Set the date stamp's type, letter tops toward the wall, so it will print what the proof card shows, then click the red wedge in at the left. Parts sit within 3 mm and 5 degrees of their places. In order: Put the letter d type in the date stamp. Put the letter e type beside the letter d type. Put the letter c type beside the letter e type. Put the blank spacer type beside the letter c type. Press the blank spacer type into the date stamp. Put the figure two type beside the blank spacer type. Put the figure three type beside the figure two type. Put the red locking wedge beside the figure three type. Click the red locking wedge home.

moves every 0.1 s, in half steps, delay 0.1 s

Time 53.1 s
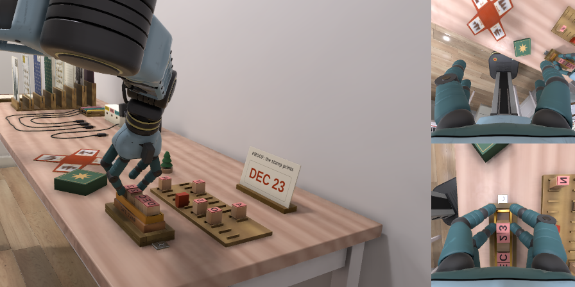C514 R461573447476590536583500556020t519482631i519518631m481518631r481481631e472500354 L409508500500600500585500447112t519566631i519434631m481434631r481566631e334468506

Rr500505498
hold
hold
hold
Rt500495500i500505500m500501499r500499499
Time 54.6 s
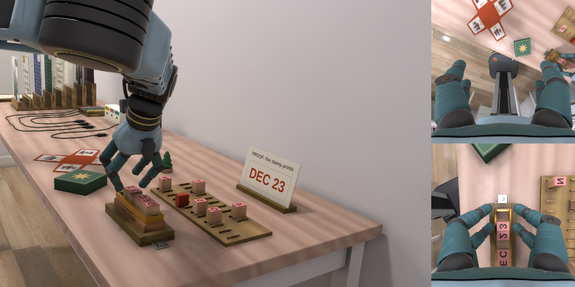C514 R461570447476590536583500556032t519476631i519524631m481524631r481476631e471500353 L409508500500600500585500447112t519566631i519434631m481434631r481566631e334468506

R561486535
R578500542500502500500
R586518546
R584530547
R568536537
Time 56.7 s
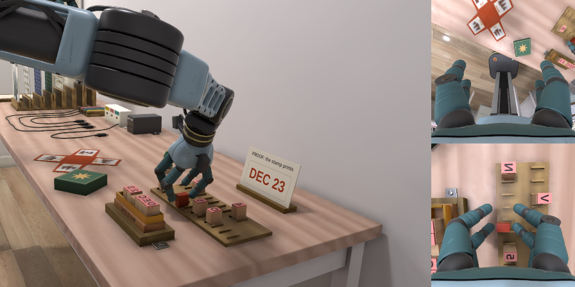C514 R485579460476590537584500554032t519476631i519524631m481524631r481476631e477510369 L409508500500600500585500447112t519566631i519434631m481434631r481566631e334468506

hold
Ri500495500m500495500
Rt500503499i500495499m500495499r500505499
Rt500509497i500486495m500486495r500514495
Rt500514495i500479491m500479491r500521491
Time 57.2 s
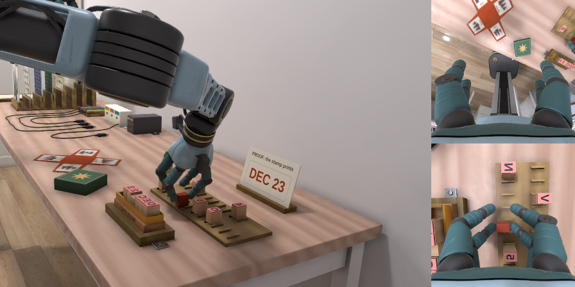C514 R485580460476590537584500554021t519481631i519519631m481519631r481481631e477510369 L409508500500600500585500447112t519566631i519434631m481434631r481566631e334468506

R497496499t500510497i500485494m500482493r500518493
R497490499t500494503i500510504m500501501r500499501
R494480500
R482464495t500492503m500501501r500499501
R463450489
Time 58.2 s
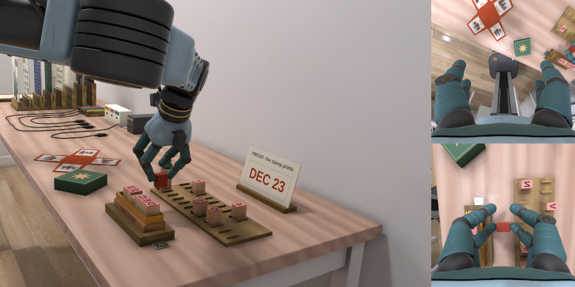C514 R472567456477590537584499554020t519482631i519518631m481519632r481481632e475504360 L409508500499600500585500447112t519566631i519434631m481434631r481566631e334468506

R428498477r500502500
R456506487m500498499
Rr500502499
hold
R497500499
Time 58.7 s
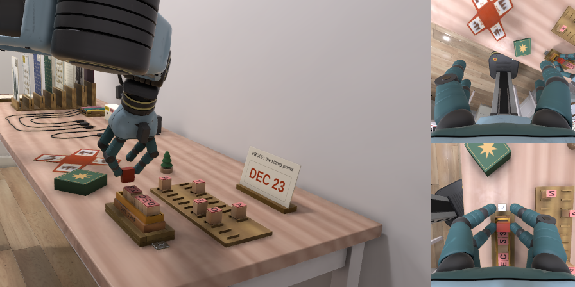C514 R458565451476590537584500555020t519482631i519518631m481519631r481481632e473501356 L409508500499600500585500447112t519566631i519434631m481434631r481566631e334468506

hold
Rm500498499
hold
hold
R497504499500498500500
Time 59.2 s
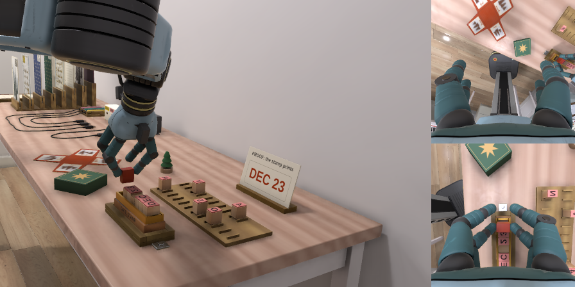C514 R458565451476590536584500555020t519482631i519518631m481519631r481481631e473501356 L409508500500600500585500447112t519566631i519434631m481434631r481566631e334468506

R497510499m500498500r500502499
R497520497
R497526497m500497500
R497528499
R497526499
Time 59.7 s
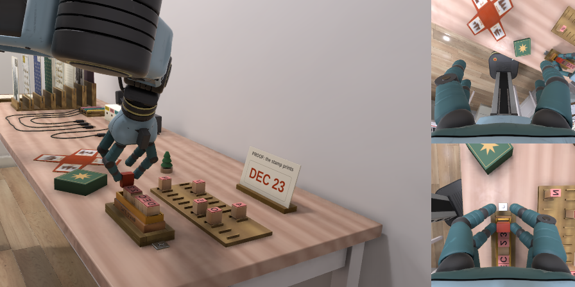C514 R458568451475590536583500556020t519482631i519518631m481519631r481481631e473501356 L409508500500600500585500447112t519566631i519434631m481434631r481566631e334468506

R497522499
R497516499r500503500
R497512499
Rm500497499
hold
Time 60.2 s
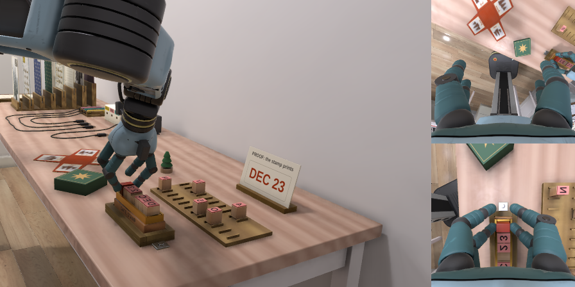C514 R458573451475590536583500556020t519482631i519518631m481519631r481481631e473503357 L409508500500600500585500447112t519566631i519434631m481434631r481566631e334468506

Rr500503499
hold
hold
Rt500495500i500504500m500502499r500498499
Rm500503499r500497499
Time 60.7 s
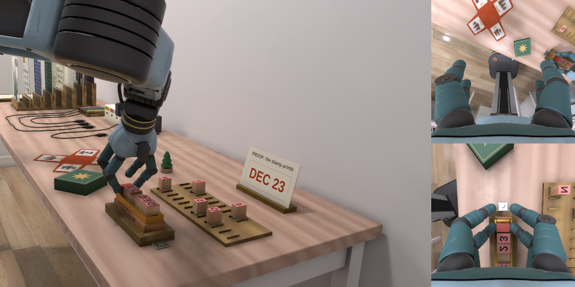C514 R458573451475590536583500556020t519482631i519518631m481518631r481482631e473503357 L409508500500600500585500447112t519566631i519434631m481434631r481566631e334468506

Rm500503499r500497499
Rt500499500i500502500m500503500r500497500
R497494499
R497484499
R497476499
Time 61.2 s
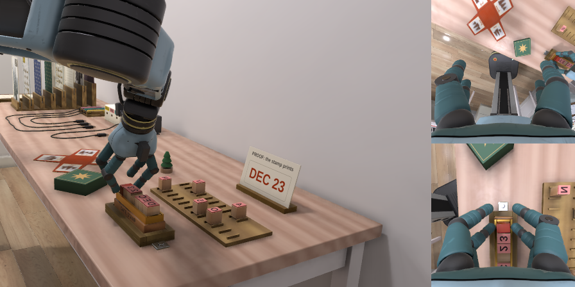C514 R458573451475590536583500556029t519477631i519522631m481522631r481478631e473503357 L409508500500600500585500447112t519566631i519434631m481434631r481566631e334468506

R498472501
R496478501500498500500
R496486501
hold
hold
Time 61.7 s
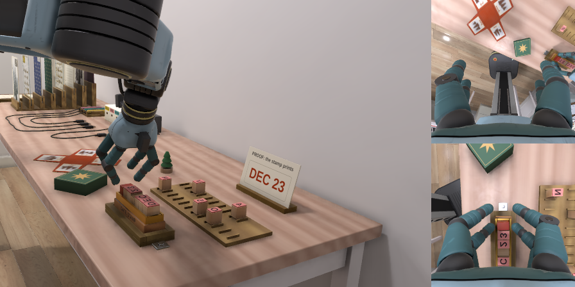C514 R458569451475590536583500556029t519477631i519522631m481522631r481478631e473502356 L409508500500600500585500447112t519566631i519434631m481434631r481566631e334468506

Rt500505500i500494500m500496501r500504501
hold
Rt500505500m500496500r500504500
Rt500505500i500494500m500494500r500506500
Rt500505500i500494500m500494500r500506500
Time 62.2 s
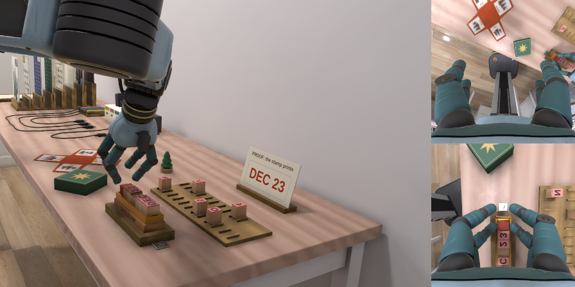C514 R458568451475590536583500556018t519483631i519517631m481519631r481481631e473502356 L409508500500600500585500447112t519566631i519434631m481434631r481566631e334468506

Rt500505500i500494500
Rt500505500i500494500m500494500r500506500
Rt500505500i500494500m500494500r500506500
Rt500505500i500494500m500494500r500506500
Rt500505500i500495500m500494500r500506500
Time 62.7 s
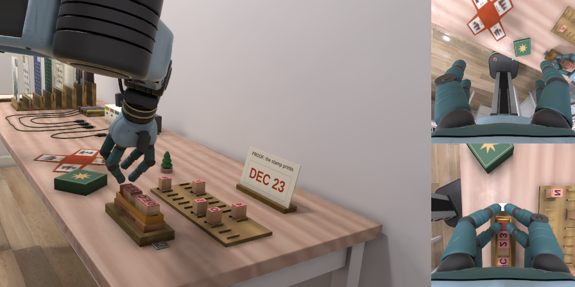C514 R458568451475590536583500556002t519490631i519508631m481510631r481490631e473502356 L409508500500600500585500447112t519566631i519434631m481434631r481566631e334468506

R497500499t500502499i500498499m500498499r500502499
R497504499t500508497i500489495m500489495r500511495
R497508499t500510495i500485492m500486493r500514493
R497512499t500511495i500483492m500485493r500515493
R497514499t500503499i500494498m500495499r500505499
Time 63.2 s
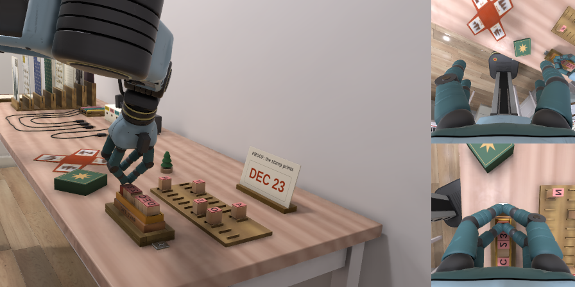C514 R458569451475590536583500556000t519494631i519505631m481506630r481494630e473502357 L409508500500600500585500447112t519566631i519434631m481434631r481566631e334468506

R497516499t500502499i500495498m500497499r500504499
R498518501r500503499
R498522501
R500524500m500497499r500502499
Rr500502499
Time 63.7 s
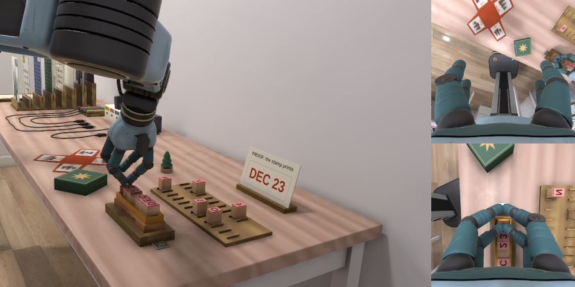C514 R458570451476590536583499556000t519493631i519506631m481506630r481494630e473502357 L408508500500600500585500447112t519566631i519434631m481434631r481566631e334468506

Ri500495497m500498499
Rt500502499r500502500
R499522498i500496498m500499500r500502500
R499522498r500501500
Ri500496498
hold
R499520498
R499512498m500500501r500501501 L502500499
R499502496t500502499
R499494496t500499499i500500499m500503501r500497501
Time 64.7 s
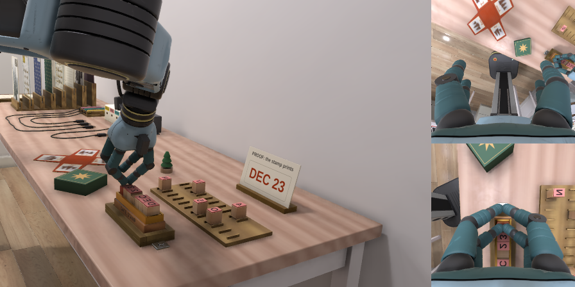C514 R458570451476590536583500556000t519493631i519506631m481506629r481494628e473503357 L408508500500600500585500447112t519566631i519434631m481434631r481566631e334469506

R499488496t500494500i500506500m500509502r500491502
R497488499t500483500i500518500m500520502r500480502
Rt500484501i500518501
R496494499i500513500
Rt500496500m500504500r500496500
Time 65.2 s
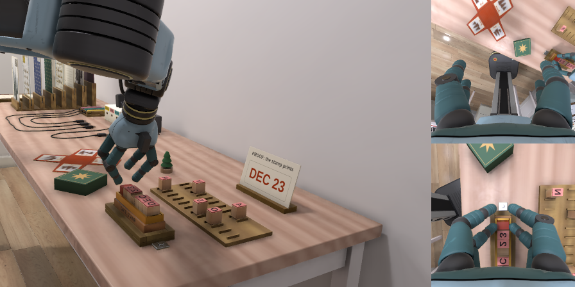C514 R458569451475590536583500556023t519479631i519519631m481521631r481479631e473502356 L409508500499600500585500447112t519566631i519434631m481434631r481566631e334469506

hold
Rt500501500m500499500r500501500
R497508499t500501500i500499500
R497516499i500499500m500499500
R497524499m500499500r500501500
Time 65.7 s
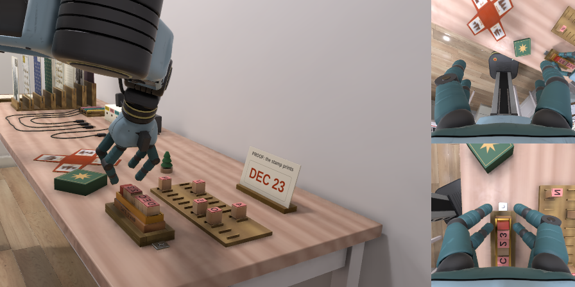C514 R458569451475590536583500556032t519476631i519524631m481525631r481475631e473502356 L409508500499600500585500447112t519566631i519434631m481434631r481566631e334468506

R498524501r500501500
R498518501m500499500r500502500
R497512499m500499500
Rr500501500
hold
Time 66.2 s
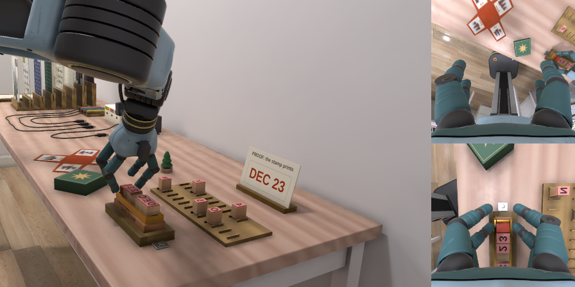C514 R458573451475590536583500556031t519476631i519523631m481524631r481477631e473503357 L409508500500600500585500447112t519566631i519434631m481434631r481566631e334468506

hold
Rt500505500i500496500m500495500r500505500
hold
Ri500496500
Rt500503499i500495499m500495499r500505499
Rt500507497i500489496m500488496r500511496
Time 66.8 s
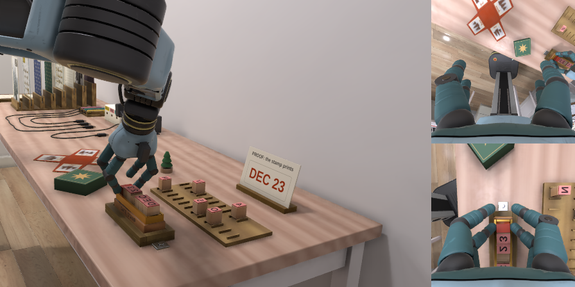C514 R458573451475590536583500556023t519481631i519520631m481520631r481481631e473503357 L409508500500600500585500447112t519566631i519434631m481434631r481566631e334468506

R498496501t500510496i500484494m500483493r500517493
R498494501t500498501i500502501m500500501r500500501
R498490501m500501501r500499501
R497490499t500494503
R497490499
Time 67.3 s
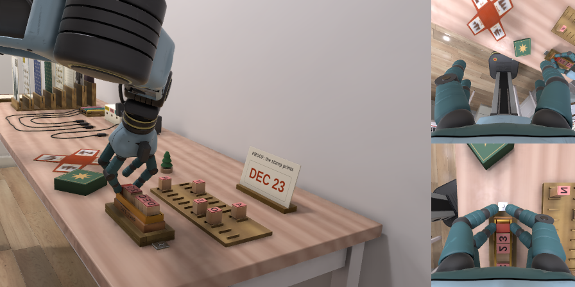C514 R458573451475590536583500556013t519484630i519514629m481519631r481481632e473503357 L409508500499600500585500447112t519566631i519434631m481434631r481566631e334468506

R497490499
hold
Rr500502499
hold
hold
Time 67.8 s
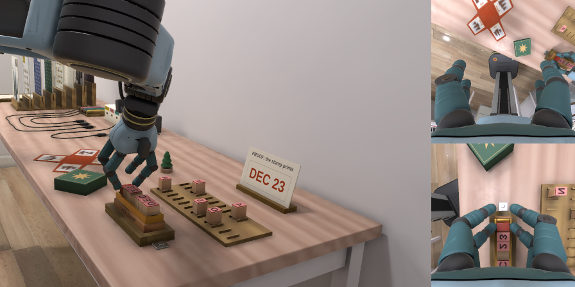C514 R458571451475590536583500556020t519482631i519518631m481519632r481481631e473502357 L409508500500600500585500447112t519566631i519434631m481434631r481566631e334468506

R496490499t500488500i500512501m500511500r500488500
R497480499r500485500
R499460496i500510500r500488499
R502442493m500504499r500496499
R506428486
R510420480
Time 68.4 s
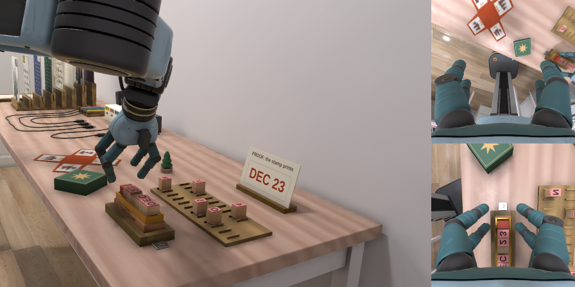C514 R459566450475590536583500556043t519470631i519529631m481529632r481469631e472501355 L409508500499600500585500447112t519566631i519434631m481434631r481566631e334468506

R515420474
R515426474500500500500r500501501
R512440477e487490479
R507458483
R503476491
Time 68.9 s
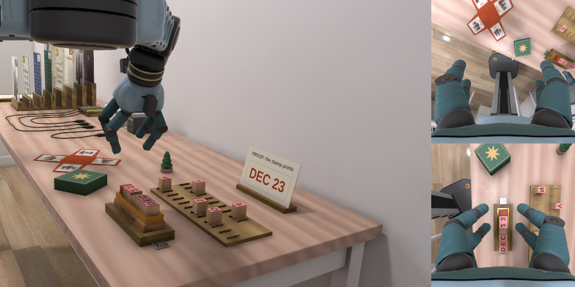C514 R462550446476590536583500556044t519470631i519530631m481530631r481470631e469496350 L409508500499600500585500447112t519566631i519434631m481434631r481566631e334469506

hold
hold
hold
hold
hold
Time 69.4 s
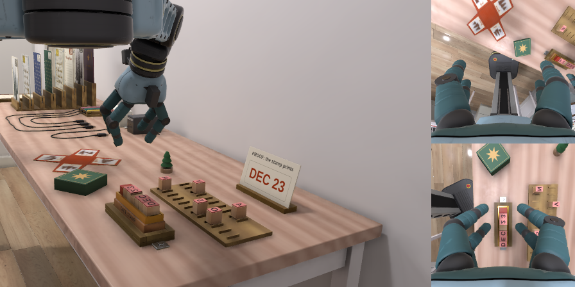C514 R463548445475590536583500556044t519470631i519530631m481530631r481470631e468496349 L409508500499600500585500447112t519566631i519434631m481434631r481566631e334469506

hold
hold
hold
hold
hold
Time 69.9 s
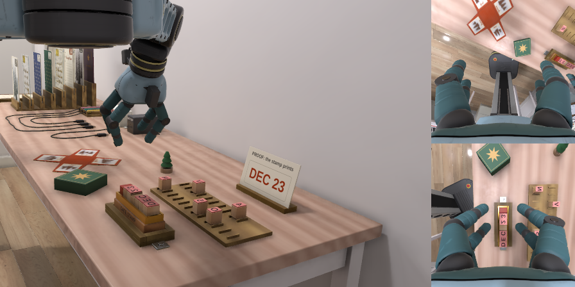C514 R463548445475590536583500556044t519470631i519530631m481530631r481470631e468496349 L409508500500600500585500447112t519566631i519434631m481434631r481566631e334469506

done
